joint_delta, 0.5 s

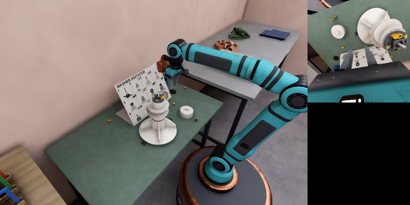R joints 2 -21 111 0 87 7, 452 -10 309, 5 0 -100, 15 99 1, 36. Base. Camera 28 799 921, 44 -63 -64, -82 -57 0

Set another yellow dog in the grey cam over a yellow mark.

R665537589519330266500 B500500500
